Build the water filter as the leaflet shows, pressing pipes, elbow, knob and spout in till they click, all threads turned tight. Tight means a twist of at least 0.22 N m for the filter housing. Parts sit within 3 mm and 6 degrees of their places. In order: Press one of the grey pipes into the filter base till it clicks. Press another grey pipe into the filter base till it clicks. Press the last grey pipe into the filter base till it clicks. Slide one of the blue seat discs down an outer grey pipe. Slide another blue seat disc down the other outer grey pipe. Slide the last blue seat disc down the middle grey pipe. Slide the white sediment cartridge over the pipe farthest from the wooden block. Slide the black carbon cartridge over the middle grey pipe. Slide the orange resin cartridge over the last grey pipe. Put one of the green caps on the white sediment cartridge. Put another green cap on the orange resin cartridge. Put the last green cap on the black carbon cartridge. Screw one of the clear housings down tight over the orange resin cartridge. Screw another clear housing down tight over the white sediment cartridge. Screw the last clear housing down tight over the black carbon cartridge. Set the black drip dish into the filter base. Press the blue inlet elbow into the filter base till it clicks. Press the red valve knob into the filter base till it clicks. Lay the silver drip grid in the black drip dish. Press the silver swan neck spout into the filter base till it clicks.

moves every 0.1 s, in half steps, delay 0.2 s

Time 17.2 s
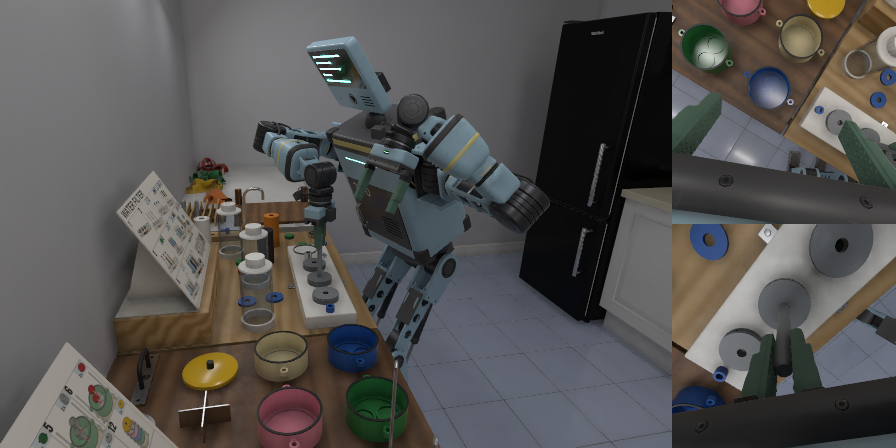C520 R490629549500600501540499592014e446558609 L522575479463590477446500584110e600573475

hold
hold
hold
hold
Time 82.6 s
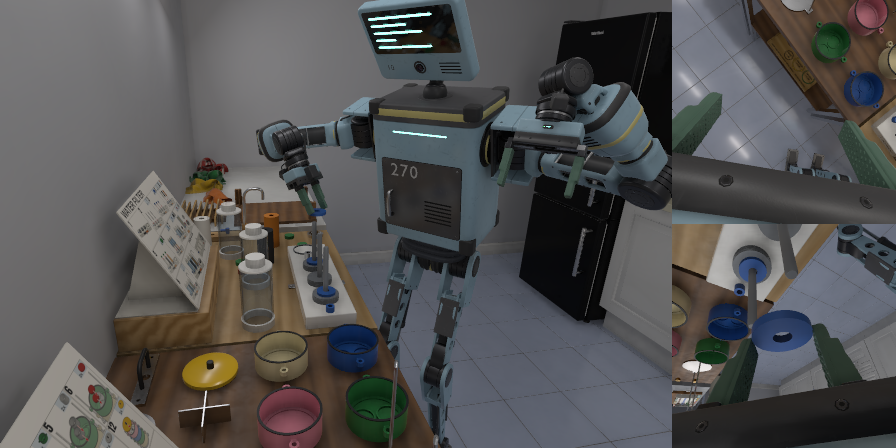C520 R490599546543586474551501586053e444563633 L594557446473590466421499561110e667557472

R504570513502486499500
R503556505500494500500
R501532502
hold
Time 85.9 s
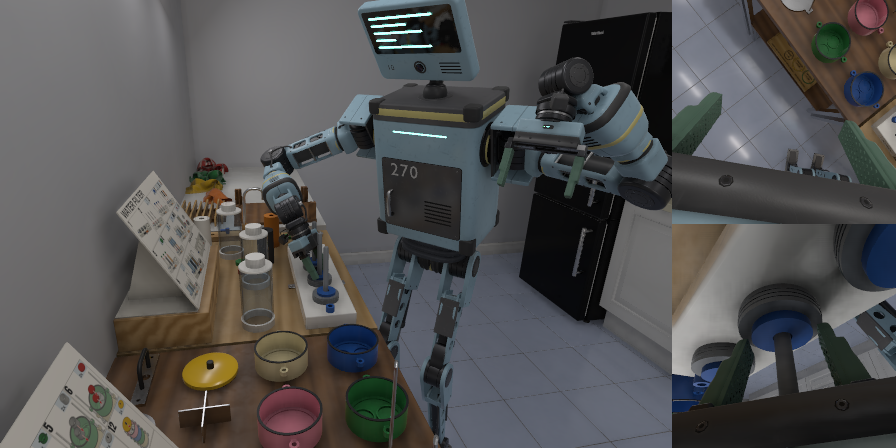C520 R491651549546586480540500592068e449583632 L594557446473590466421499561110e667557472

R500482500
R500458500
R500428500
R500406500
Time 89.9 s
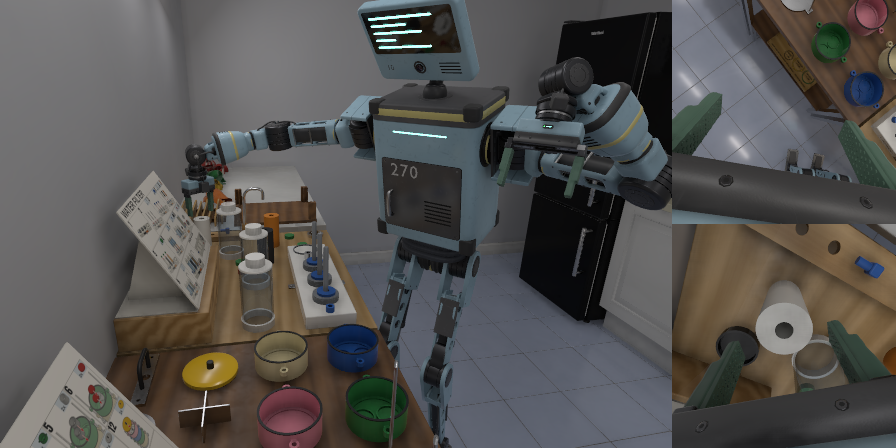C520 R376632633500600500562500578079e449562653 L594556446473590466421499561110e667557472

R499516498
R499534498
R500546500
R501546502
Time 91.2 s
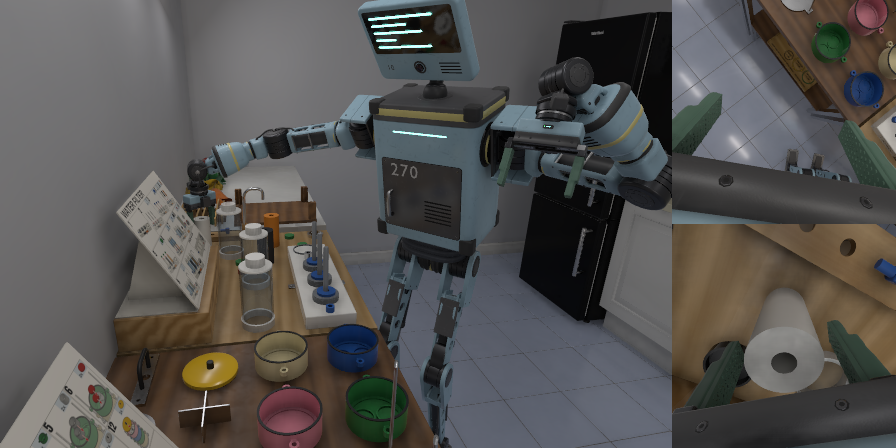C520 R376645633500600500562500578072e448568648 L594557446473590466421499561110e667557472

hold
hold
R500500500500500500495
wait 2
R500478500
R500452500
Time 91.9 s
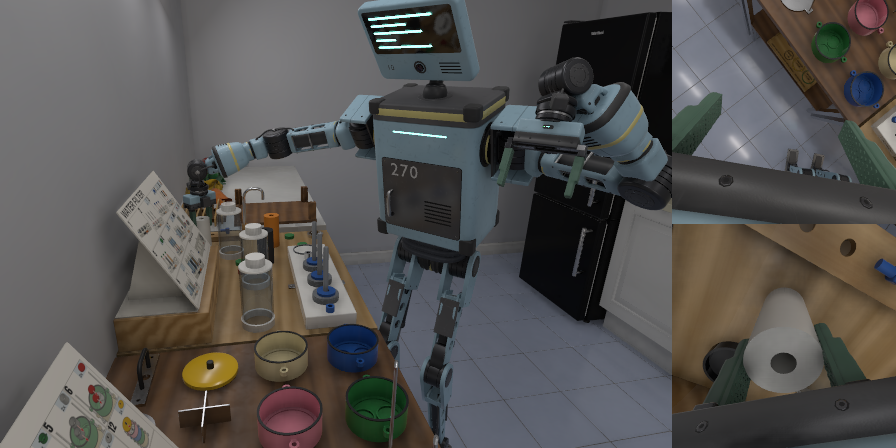C520 R376645633500600500562500578056e448568648 L594557446473590466421499561110e667557472

R500428500
R500414500
R500404500
R500402500
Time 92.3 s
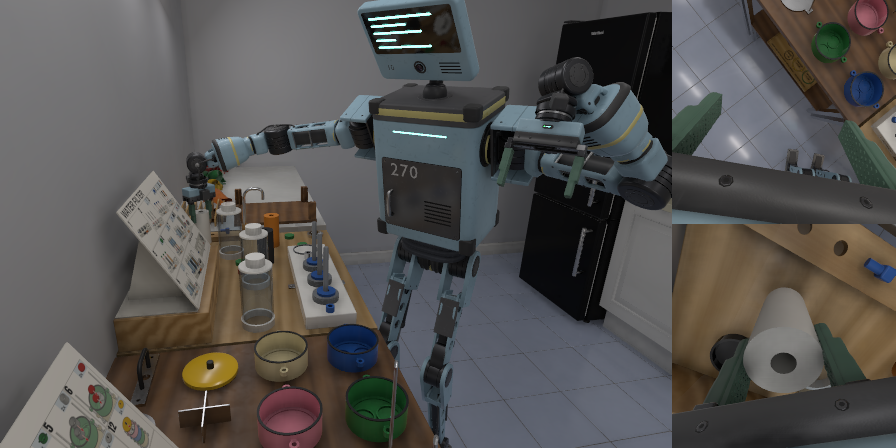C520 R376634633500600500562500579056e449562653 L594556446473590466421500561110e667557472

R500404500
R500404500
R500406500
R502412499
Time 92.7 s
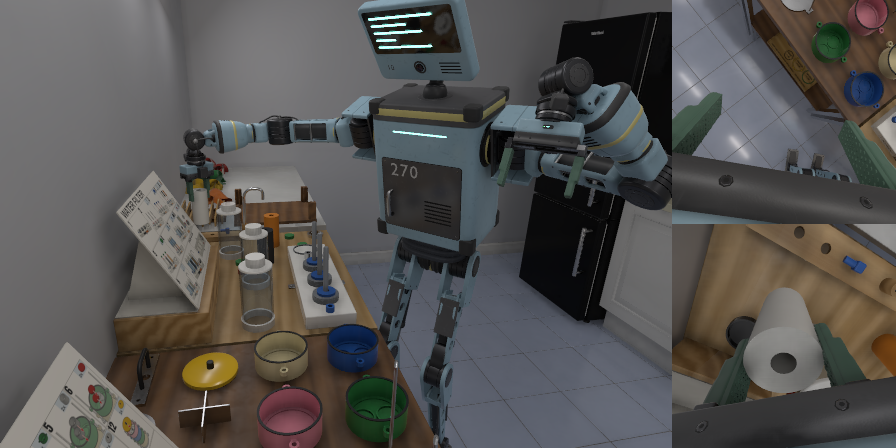C520 R376615633500600500562500579056e450557656 L594557446473590466421500561110e667557472

R502430499
R500452500
R500476500
R500492500
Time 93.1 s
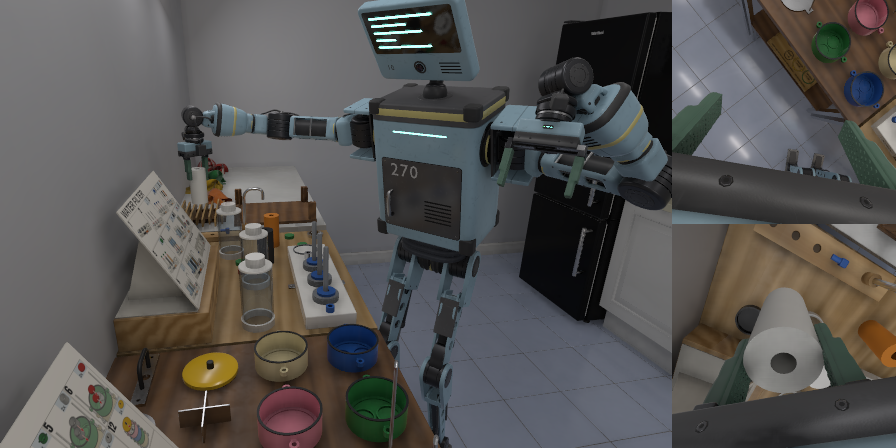C520 R376596633500600500562500579056e449553655 L594557446473590466421499561110e667557472

hold
hold
B499501500
B494505500
B484513500
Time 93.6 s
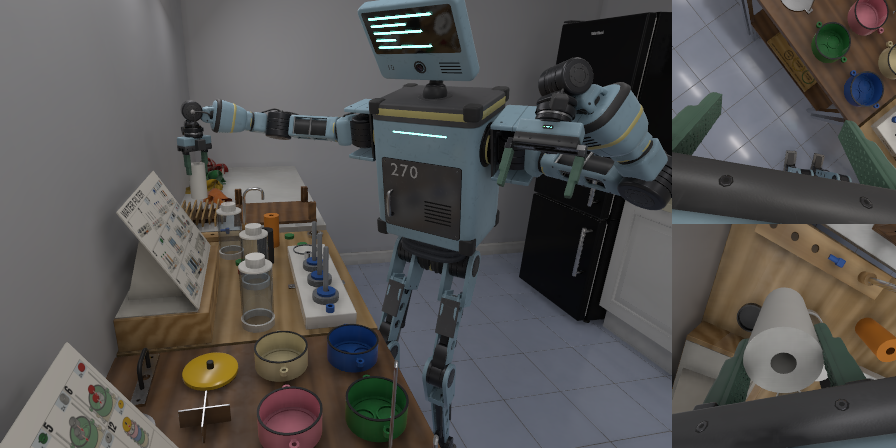C520 R376594633500600500562500579056e449553654 L594557446473590466421499561110e667557472

R505496502498500501500 B474521500
B470525500
B472523500
B479517500
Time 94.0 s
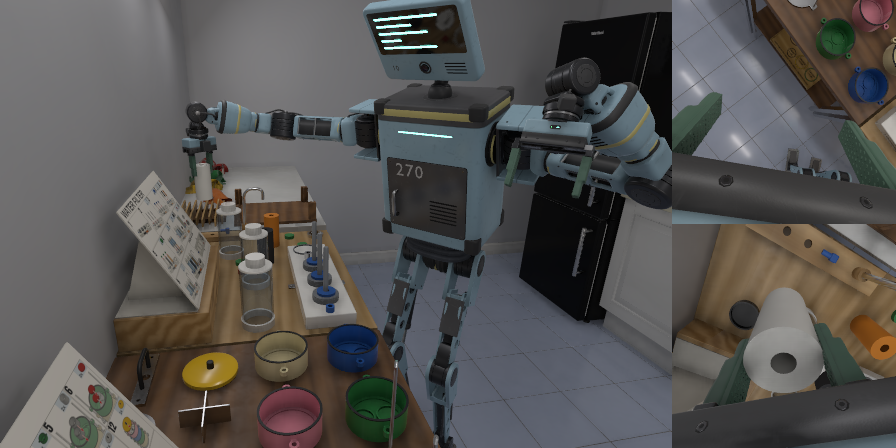C520 R383595634500600500562500579056e456553656 L601557448474590466421500561110e675557474

B490507500
hold
hold
hold
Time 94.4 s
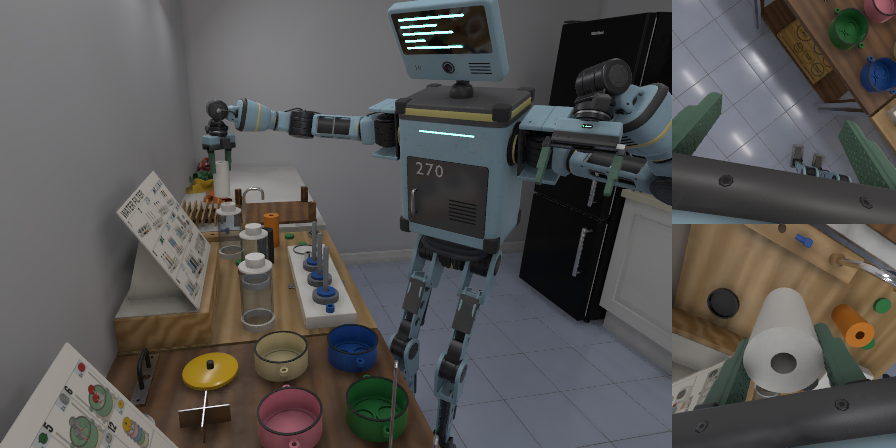C520 R397593638499600500562501579056e468553659 L615557451473590466421499561110e687557476

hold
hold
hold
hold
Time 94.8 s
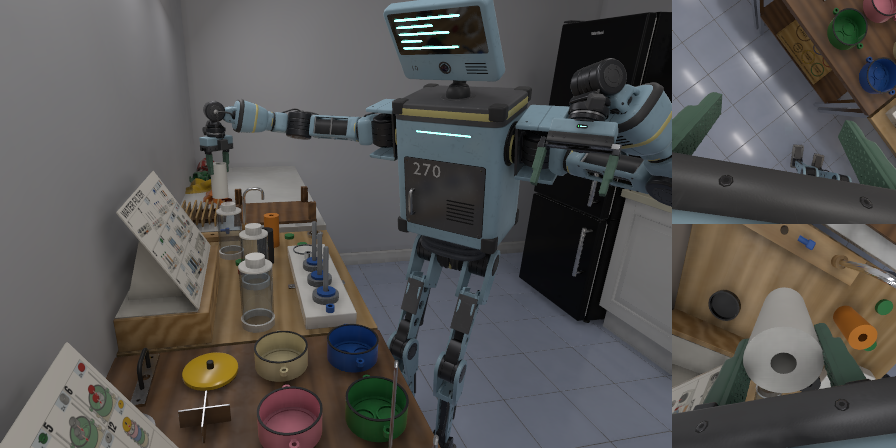C520 R395594637500600500562501579056e468553659 L613557451473590466421499561110e686557476

hold
hold
R505474497
R513452489
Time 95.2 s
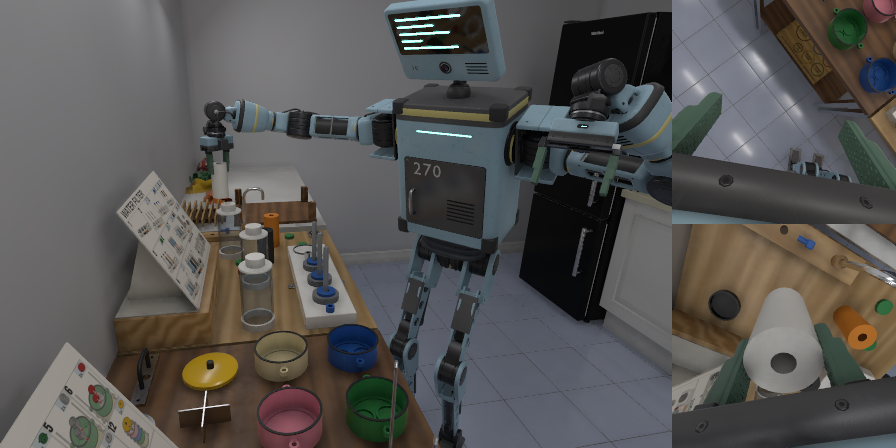C520 R395594637500600500562500579056e468553659 L613557451473590466421500561110e686557476

R532452465502496499500
R552464442502492499500
R565480427500490500500
R572492419500488500500
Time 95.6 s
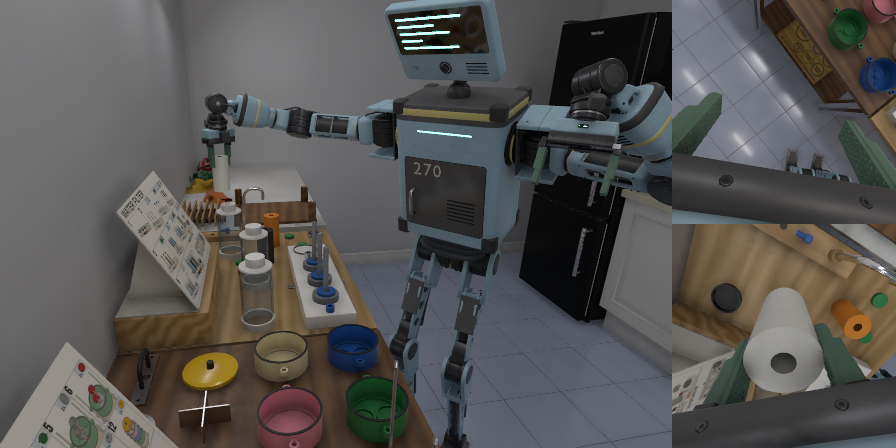C520 R398586634500600500561500579056e468551660 L613556451473590466421500561110e686557476

R574500418499488498500
R571502417499490498500
R573500416499490498500
R573500416499488498500
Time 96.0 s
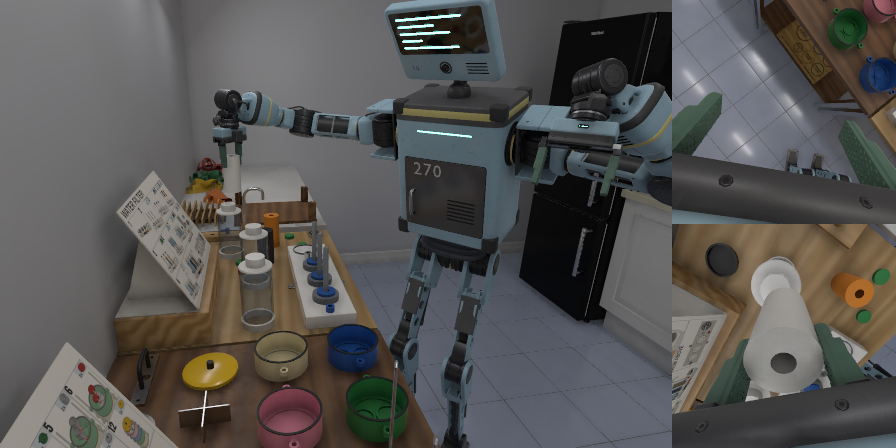C520 R413584618499600501554500584056e470552664 L613557451473590466421499561110e686557476

R572500419499488498500
R571500417499490498500
R573500416499490498500
R571500417500490500500e484502457
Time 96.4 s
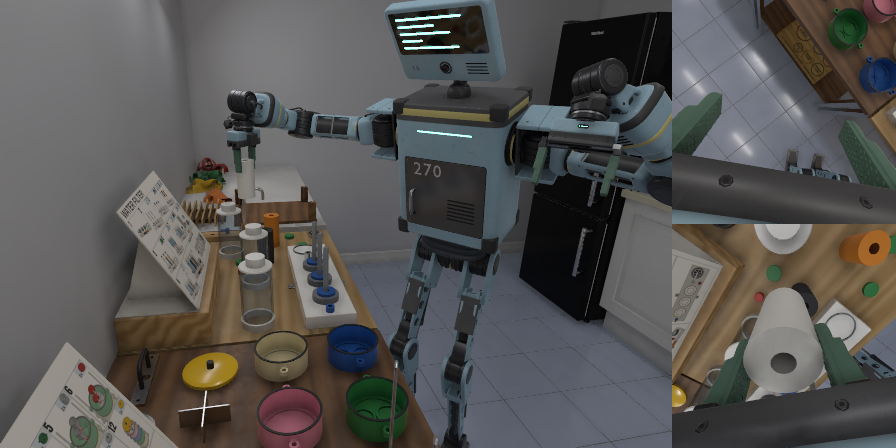C520 R430584598500600501546500589056e468553659 L613557451473590466421500561110e686557476

R570500420500490500500
R570498420498488501500
R572500419499488498500
R572498419499490498500e485500432
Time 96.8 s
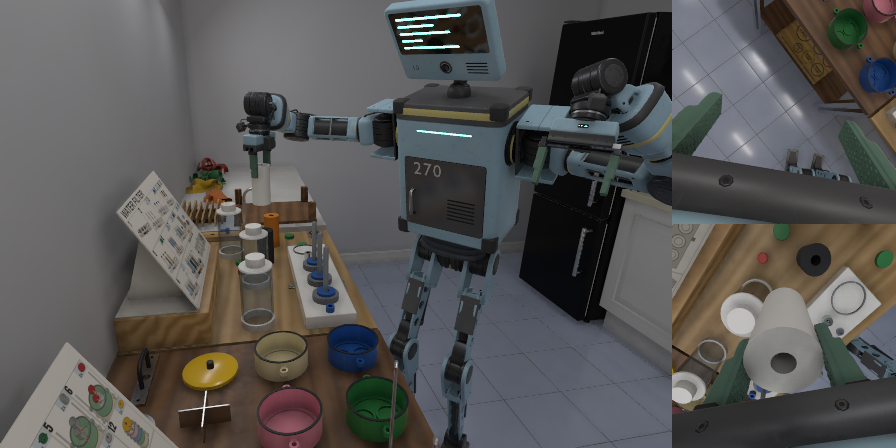C520 R446584580499600501540500592056e464554648 L613556451473590466421500561110e686557476

R572500419500490500500e488482433
R572500419500488500500e490478429
R572498419500488500500e493478426
R569498418498490501500e498478421
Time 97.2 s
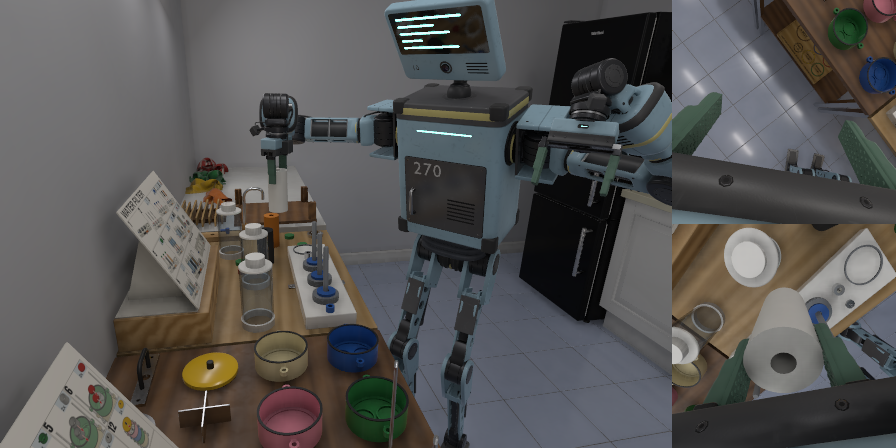C520 R462584562500600501532499595056e461552633 L613557451473590466421500561110e686557476

R571500417497490499500e502482417
R572500419499490498500e508474416
R572498419500490500500e514476413
R570498420500490500500e519486411
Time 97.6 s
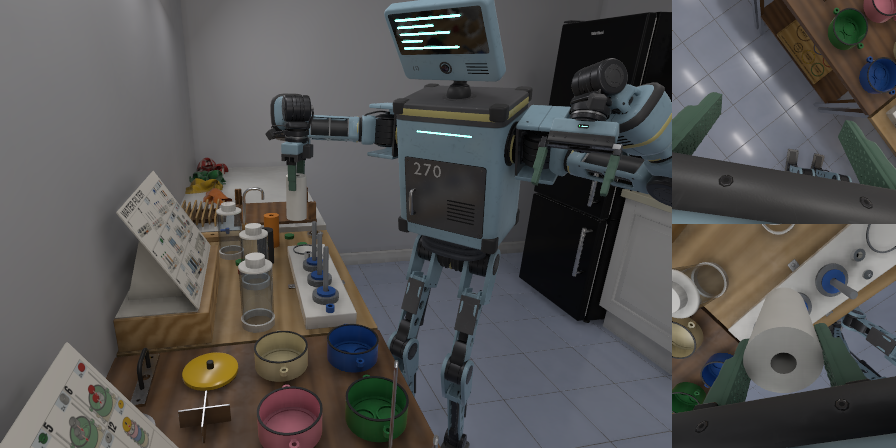C520 R475584547500600500525500597056e461549620 L613557451473590466421500561110e686557476

R568514425500490500500e522500416
R559526434498490501500
R537538458
R515544481499496498500
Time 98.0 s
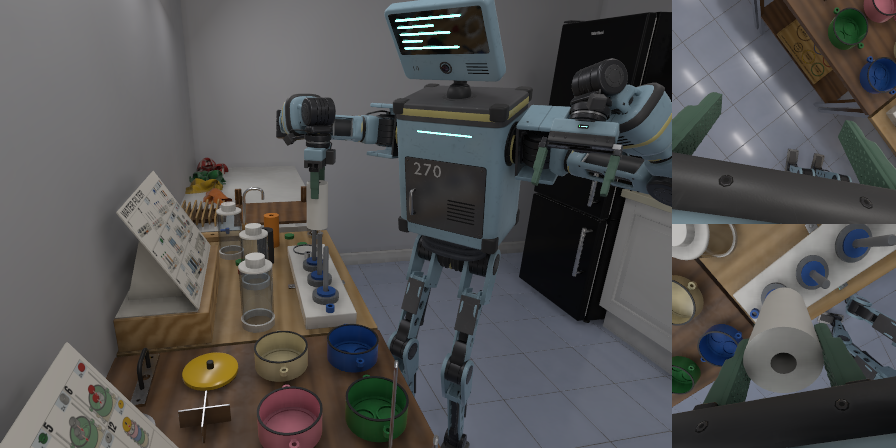C520 R492586528500600501517499599056e466546596 L613557451473590466421500561110e686557476

R503528496
R500510500500500500500
hold
hold
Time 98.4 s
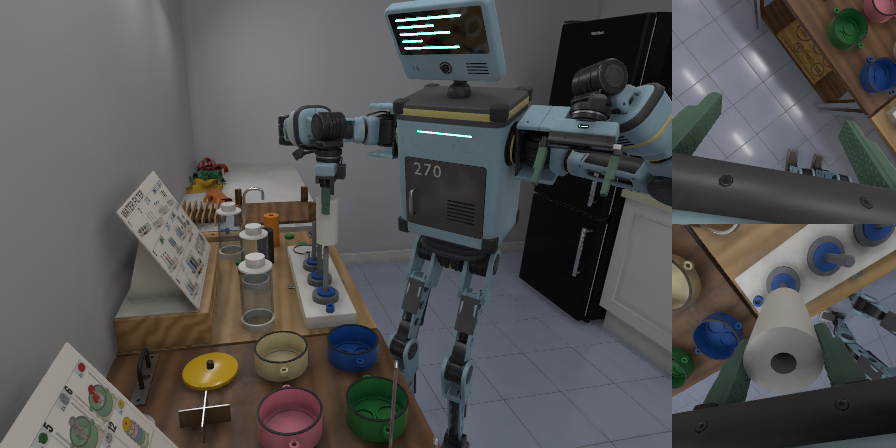C520 R495593524500600500514500599056e467549594 L613557451473590466421500561110e686557476

R497510499
R495520498
R496524500
R498524501
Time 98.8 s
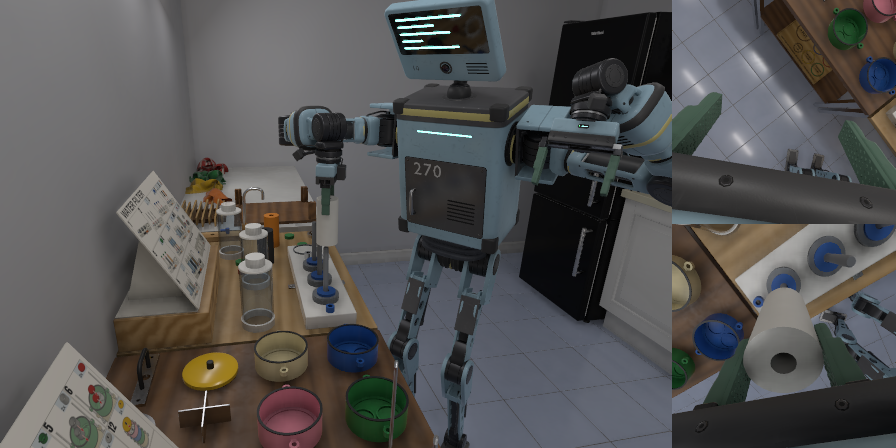C520 R496593524500600500514500599056e467550594 L613557451473590466421499561110e686557476

R500532500
R500544500
R500560500
R500572500
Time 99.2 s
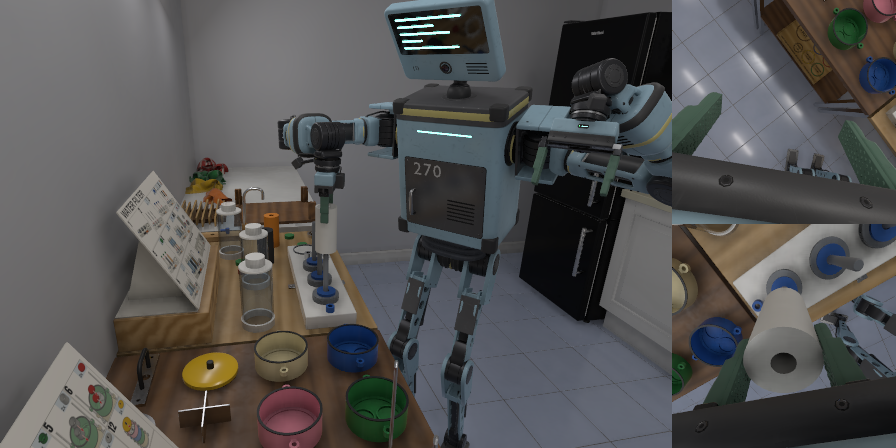C520 R495601524500600500514500599056e467554595 L613557451473590466421499561110e686557476

R500580500
R498578501
R500572500
R501564502
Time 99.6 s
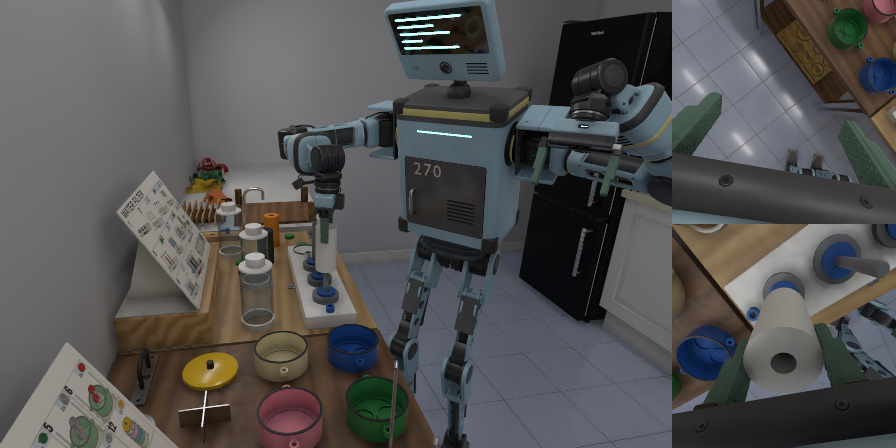C520 R495617524500600501515499599056e467562595 L613557451473590466421499561110e686557476

R501546502
R500526500
R502512499
hold
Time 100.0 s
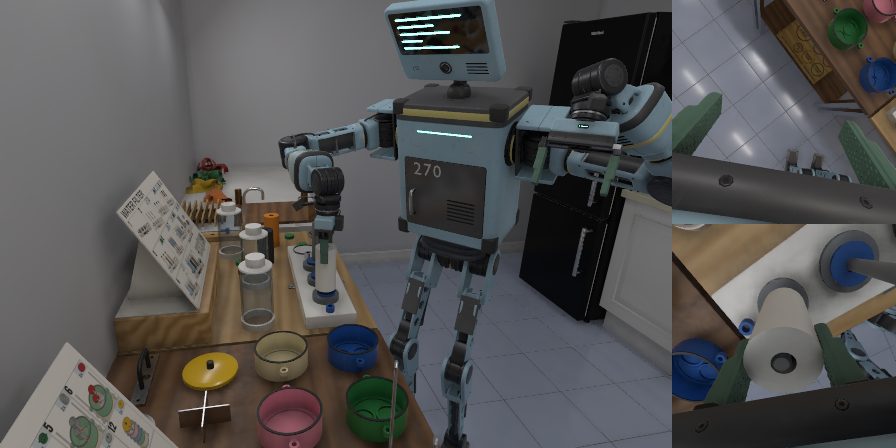C520 R495629524500600500515500599056e468567595 L613557451473590466421499561110e686557476

R500502500
hold
R500500500
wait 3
R500500500500500500522
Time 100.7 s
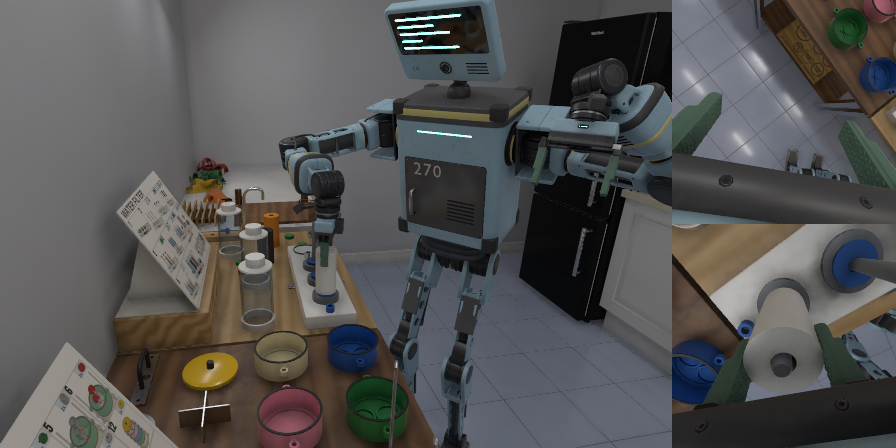C520 R495629524500600500515500599056e468567595 L613557451473590466421499561110e686557476

hold
hold
hold
R500498500
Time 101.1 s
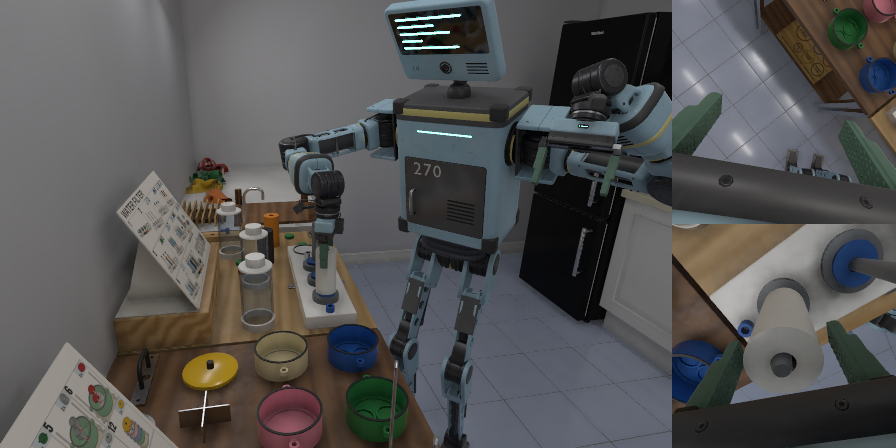C520 R495629524500600500515500599078e468567595 L613557451473590466421499561110e686557476

R500478500
R498452501
R495424504
R493406512
R474424539
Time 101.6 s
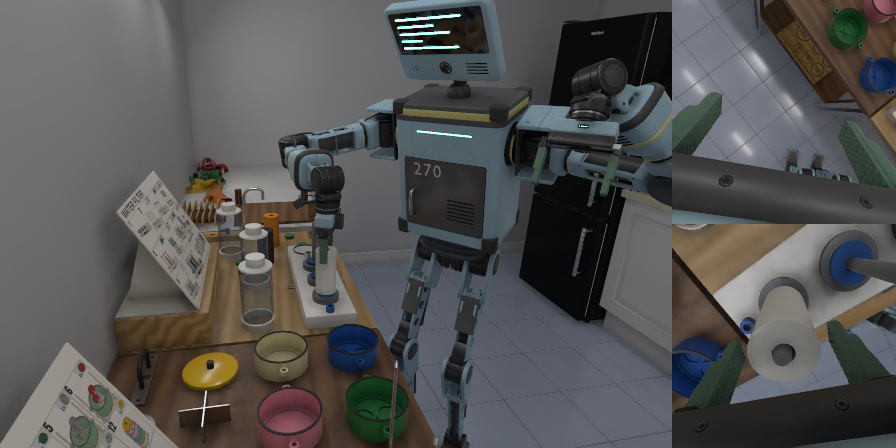C520 R495624524500600500515500599078e468565595 L613557451473590466421499561110e686557476

R453464569
R439498590
R436512593
R436516593
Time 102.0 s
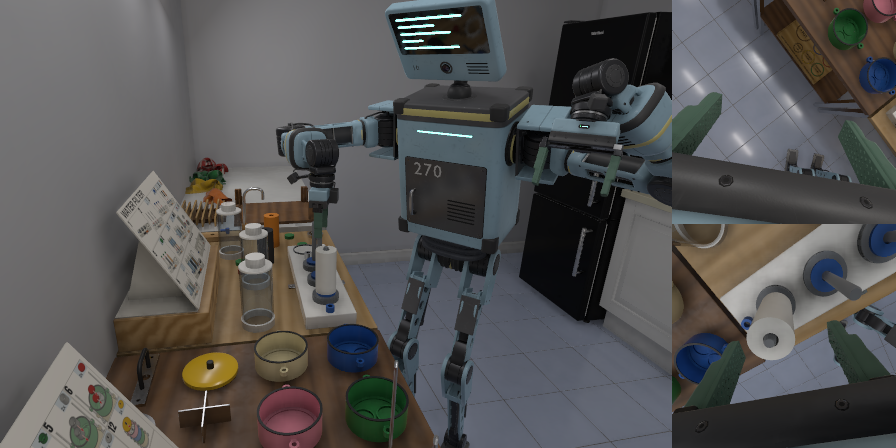C520 R488610534500600500514500599078e463558610 L613557451473590466421499561110e686557476

R438518592
R438518592
R438518592
R437518590
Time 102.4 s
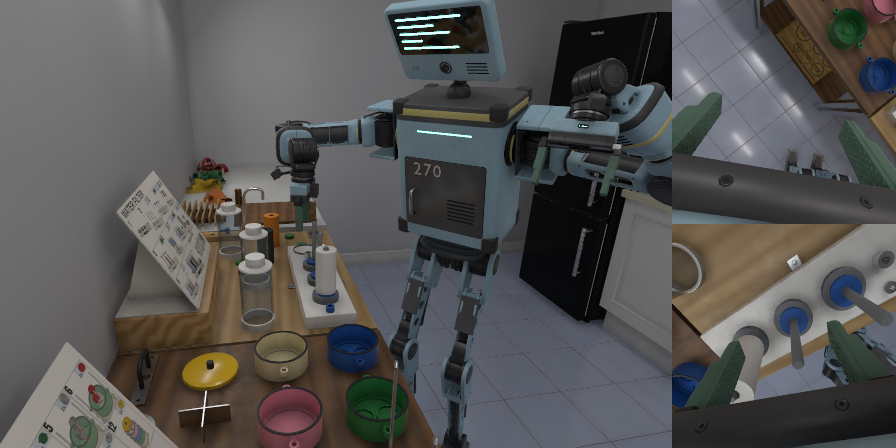C520 R474613555500600500514500599078e461559633 L613557451473590466421499561110e686557476

R436518593
R438518592
R438518592
R438518592
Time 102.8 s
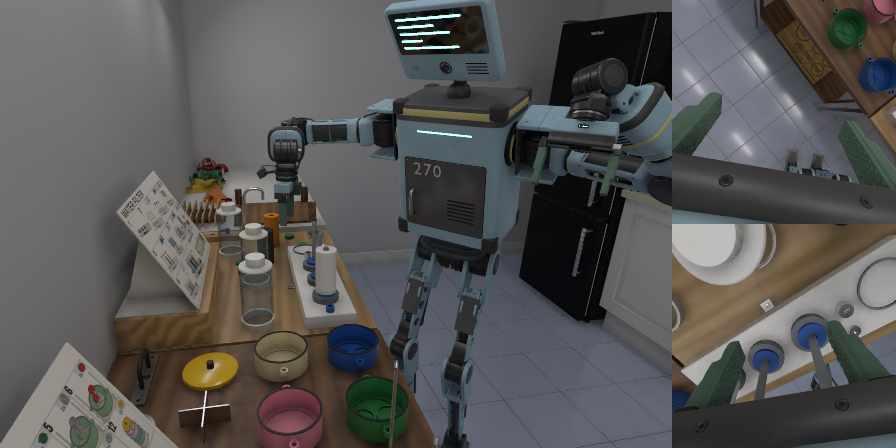C520 R462617572500600500514500599078e464558649 L613557451473590466421499561110e686557476

R436518593
R440526587
R443538581
R463546556
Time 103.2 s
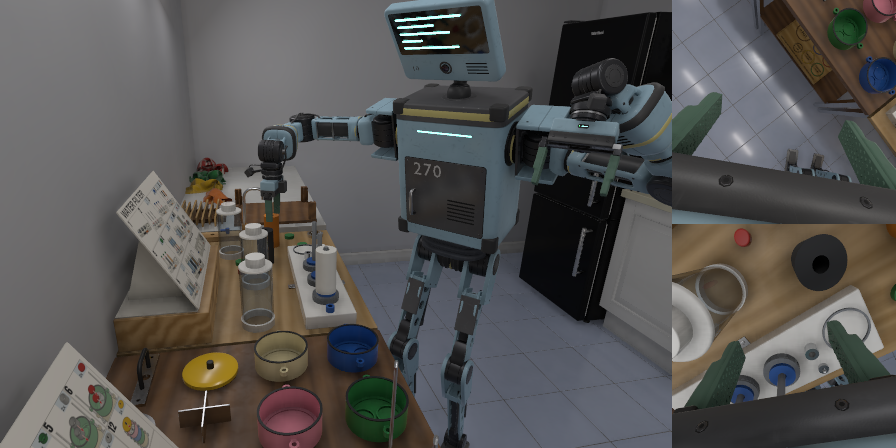C520 R447621595500600500514500599078e472555668 L613557451473590466421499561110e686557476

R483548528
R495536509
hold
hold
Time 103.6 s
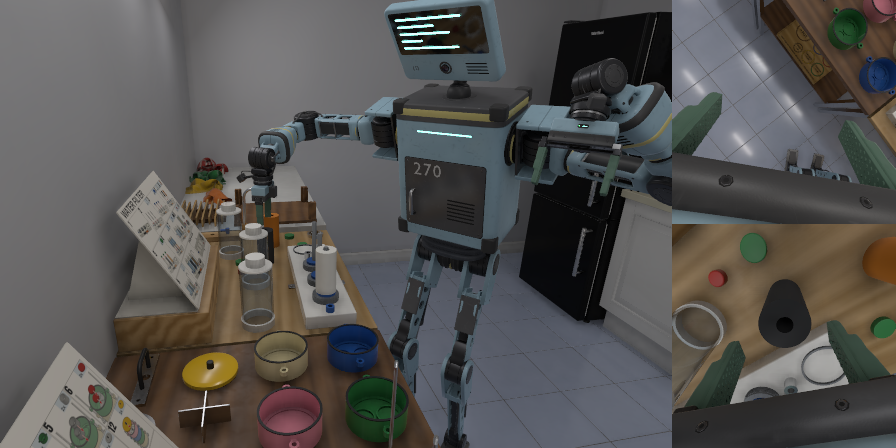C520 R440631605500600500515500599078e474555670 L613557451473590466421499561110e686557476

hold
hold
R499518498
R501536497
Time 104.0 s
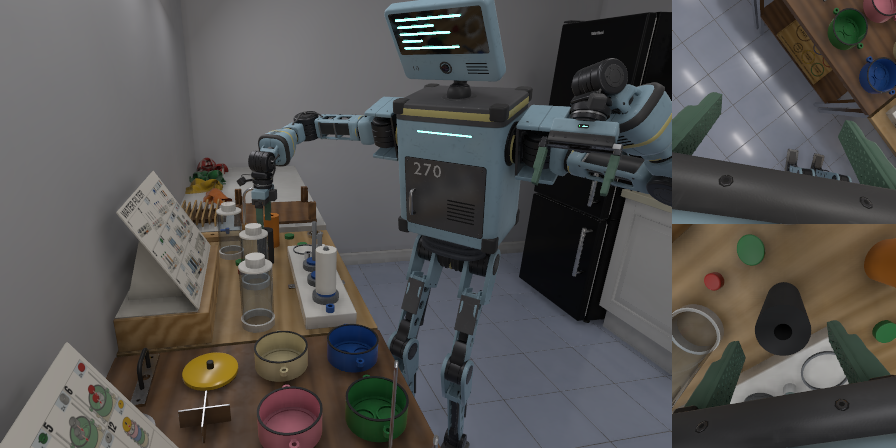C520 R440631605500600500515500599078e474555670 L613557451473590466421499561110e686557476

R502546499
R502548499
R502544499
R502538499
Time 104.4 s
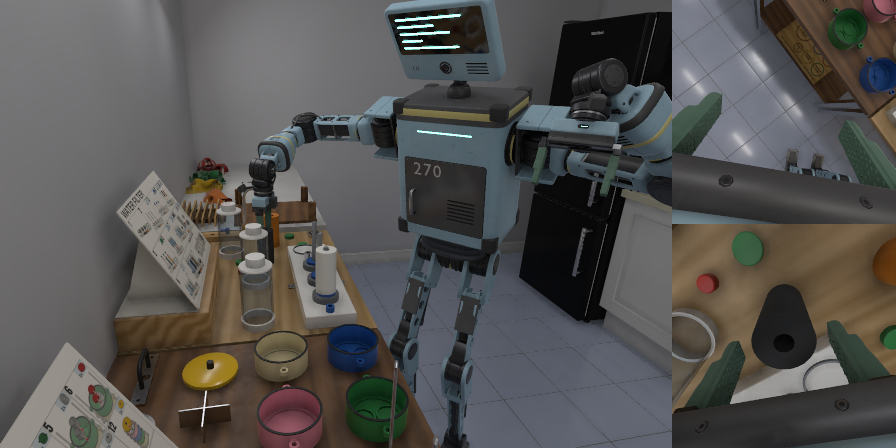C520 R440640605500600500515500599078e472557668 L613557451473590466421499561110e686557476

R500522500
hold
R500500500
R500500500500498500473
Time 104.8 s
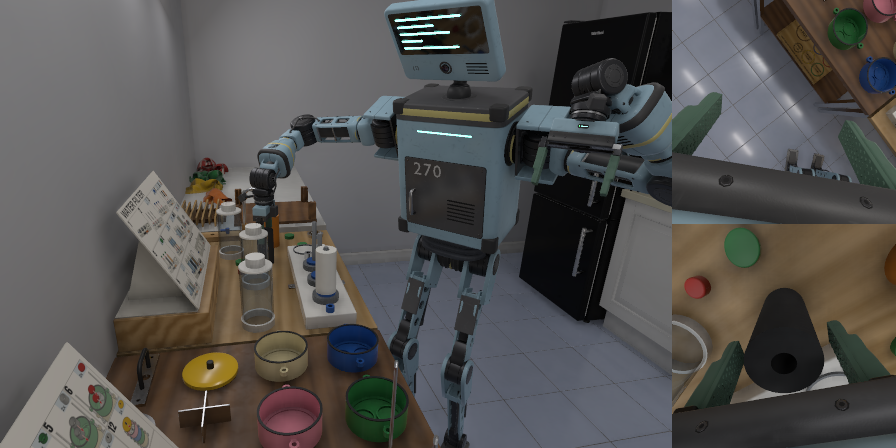C520 R440646605500600500515500599078e472558667 L613557451473590466421499561110e686557476

hold
hold
hold
hold
hold
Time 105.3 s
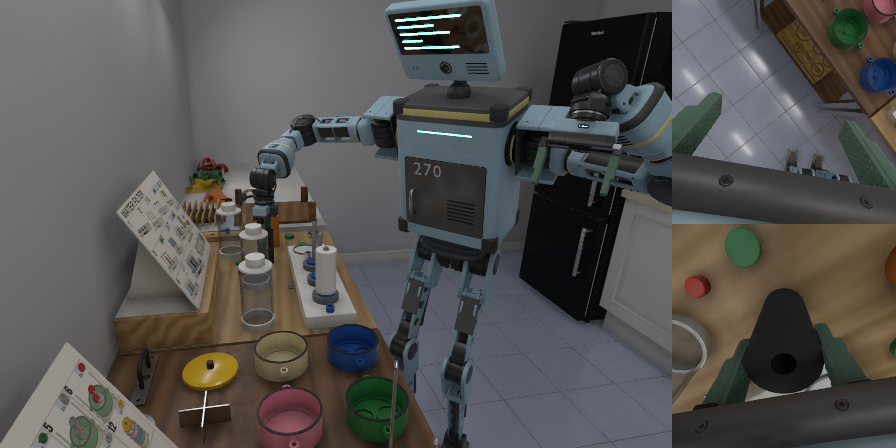C520 R440646605500600500514500599057e472558667 L613557451473590466421499561110e686557476

R500474500
R500446500
R501416497
R505400496
R507392492
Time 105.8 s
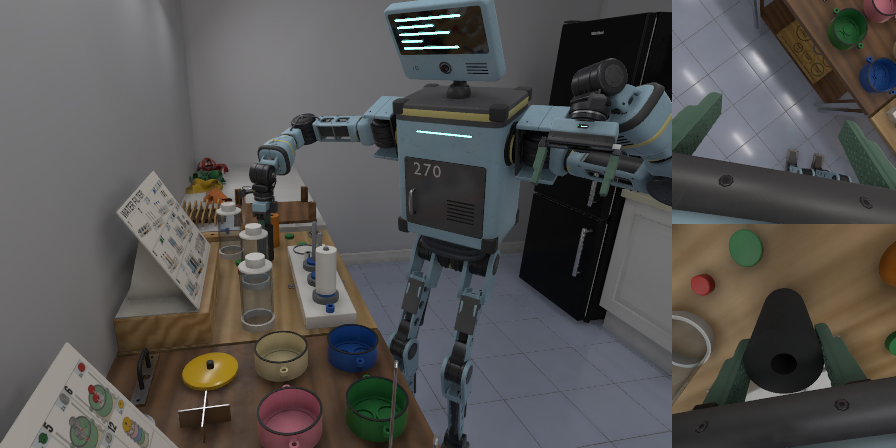C520 R440640605500600500514500599057e472557668 L613557451473590466421500561110e686557476

R513394485
R523398473
R532404465
R542414453
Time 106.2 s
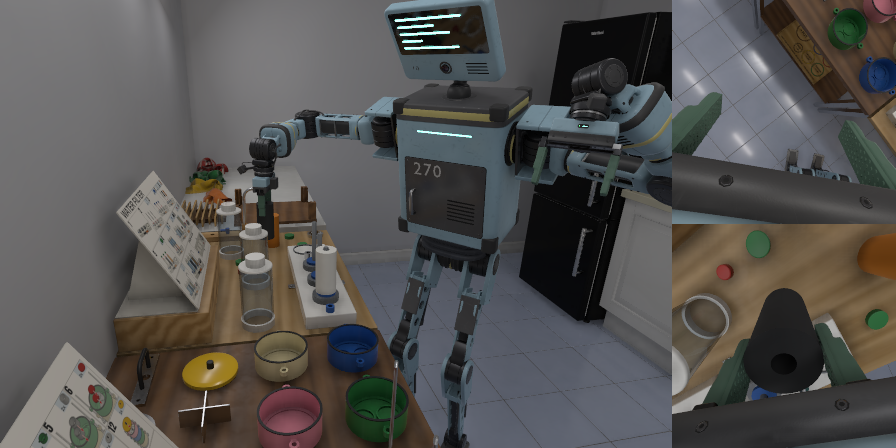C520 R442618603500600500514500599057e474553672 L613556451473590466421500561110e686557476

R550424443498502501500e478496464
R558438432e474492450
R564450429e471492441
R570462424e470494432
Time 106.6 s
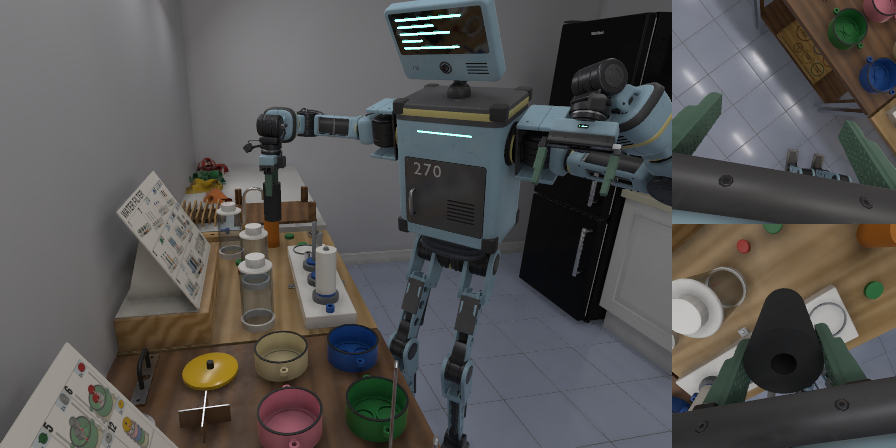C520 R452597591499600500515501599057e470552664 L613556451473590466421500561110e686557476

R569472422
R570476420499500498500
R572482419
R572482419
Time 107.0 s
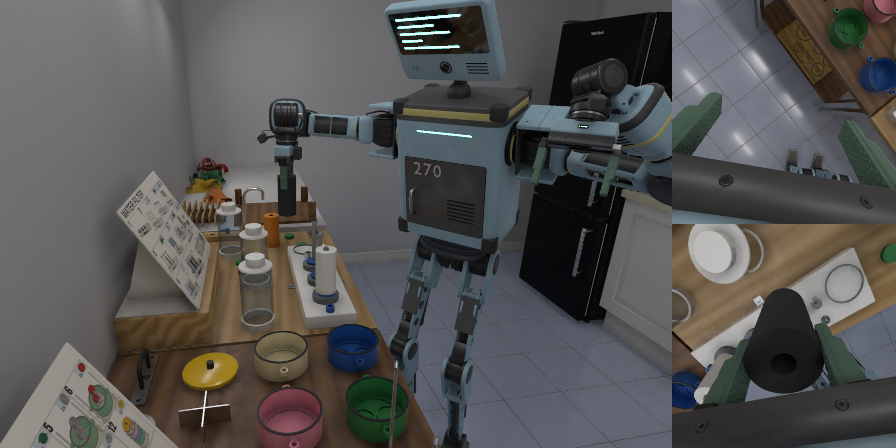C520 R465590577499600500515500599057e465551652 L613557451473590466421500561110e686557476

R571482421e487488404
R570494424e494490405
R564508431e499498414
R542526453e503508445
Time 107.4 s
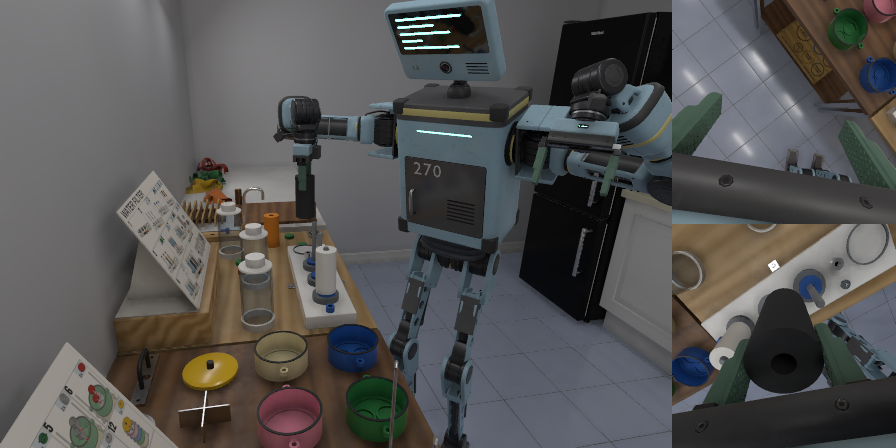C520 R480586560500600500515500599057e461549632 L613557451473590466421500561110e686557476

R517540481e501516479
R503528496
hold
hold
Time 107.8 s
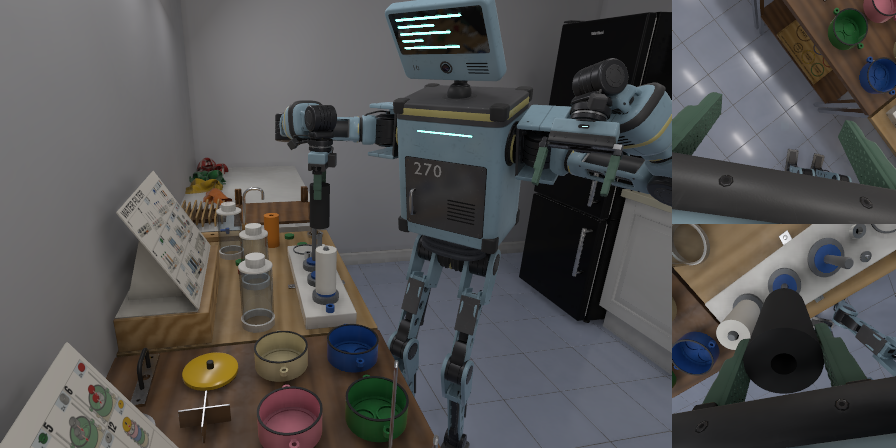C520 R490592549500600500515500599057e461551619 L613557451473590466421499561110e686557476

hold
R501510497
R498520496503500501500
R499524498
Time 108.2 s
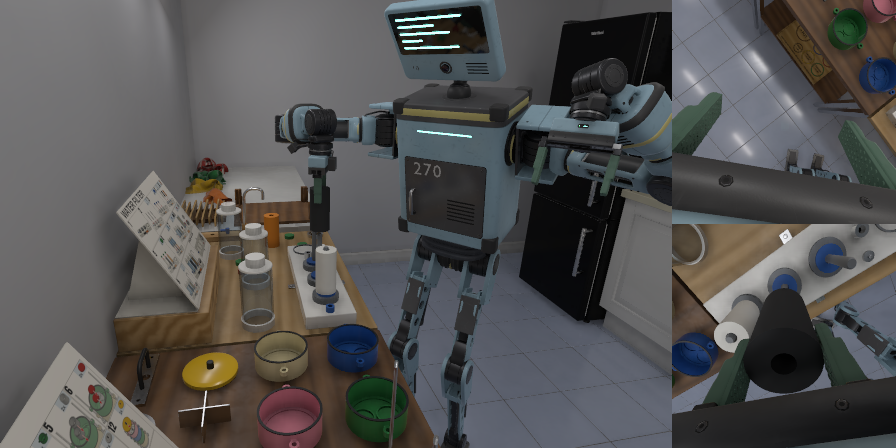C520 R490593550500600500515500599057e461552620 L613557451473590466421499561110e686557476

R500522500
R500532500
R500546500
R500560500
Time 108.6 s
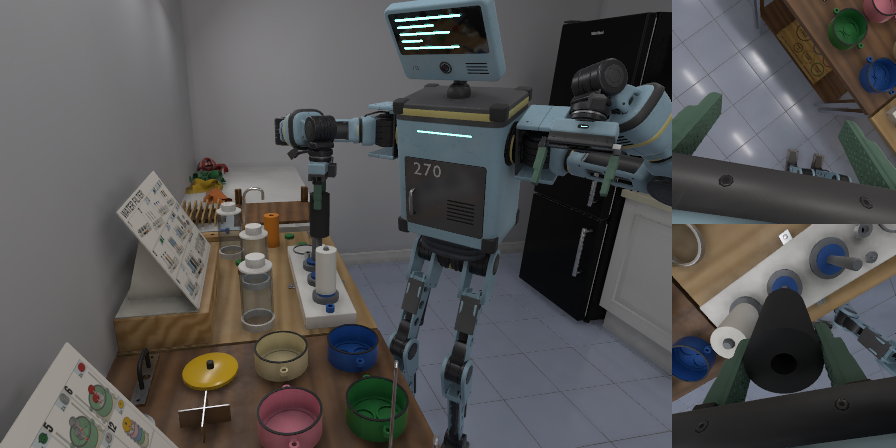C520 R490598549500600501515499599057e461554619 L613557451473590466421499561110e686557476

R501572502
R501578502
R501576502
R500570500
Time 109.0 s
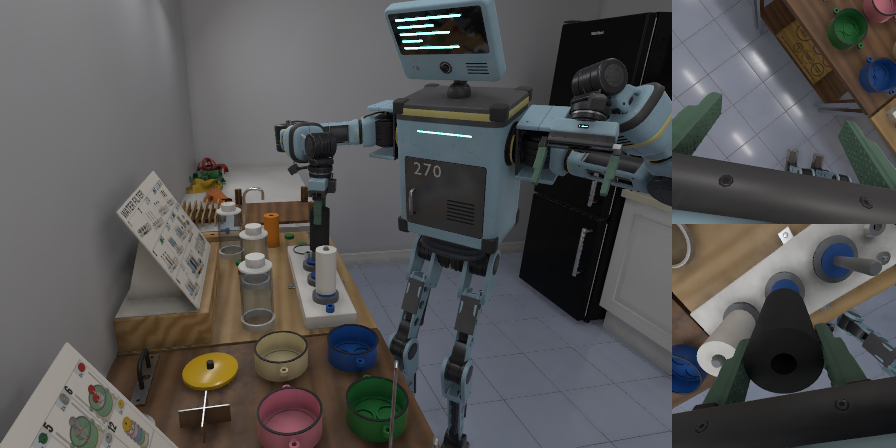C520 R490610549500600501515499599057e461559620 L613557451473590466421499561110e686557476

R500560500
R500542500
R501526502e500504500
R500512500
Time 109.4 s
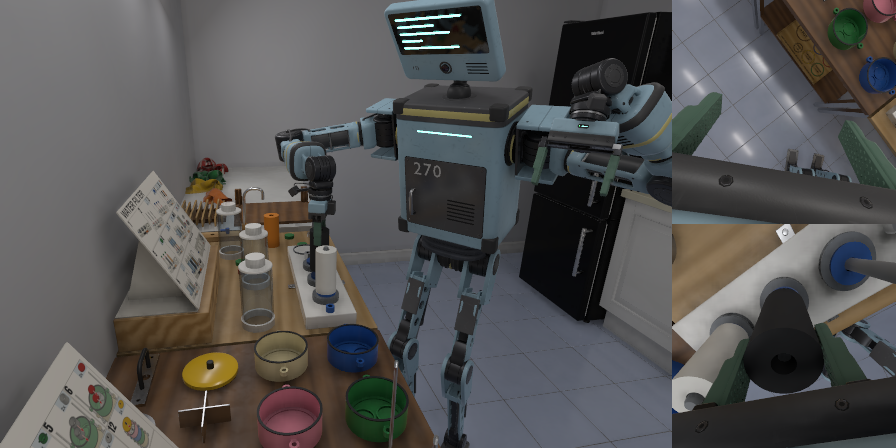C520 R490626549500600501515499599057e462566620 L613557451473590466421499561110e686557476

hold
hold
hold
R500502500500500500521
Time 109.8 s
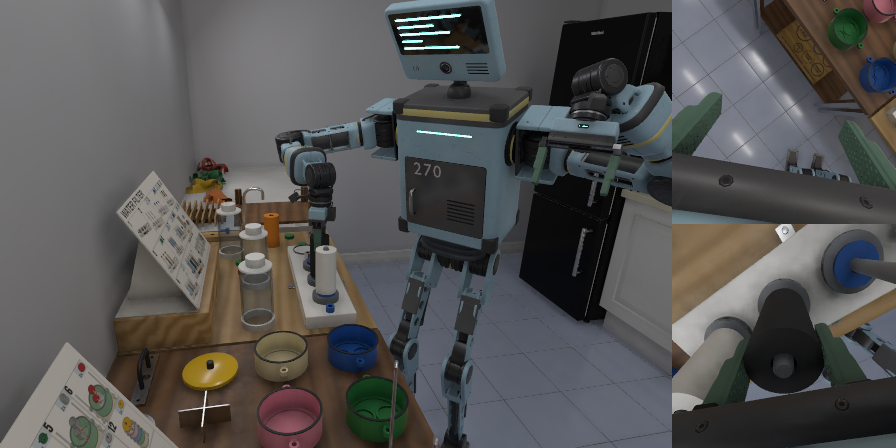C520 R490629549500600501515499599057e462567620 L613556451473590466421499561110e686557476

hold
hold
hold
hold
hold
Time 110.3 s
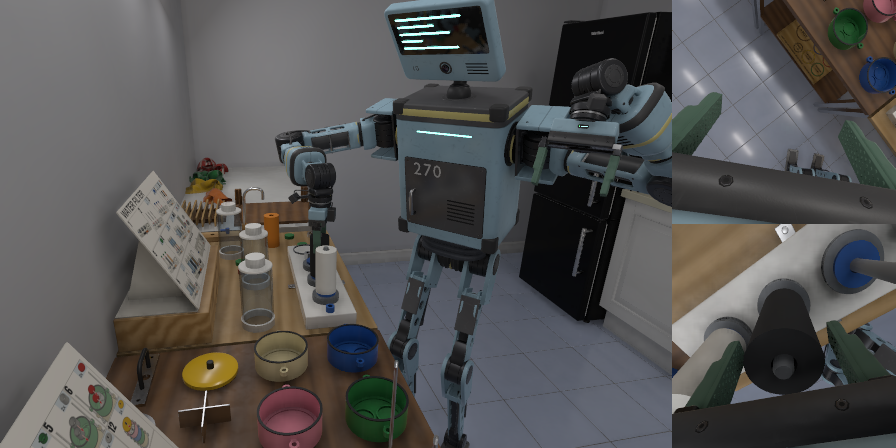C520 R490630549500600501515499599078e462567620 L613557451473590466421499561110e686557476

R500486500
R500462500
R499434503
R498412505
R486418527
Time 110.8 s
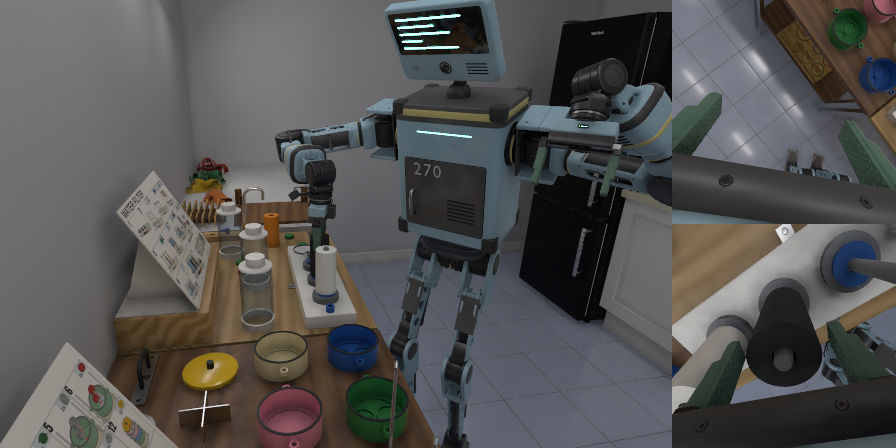C520 R490624549500600501515499599078e462564621 L613557451473590466421499561110e686557476

R469452560
R457488585
R452510594
R450522595
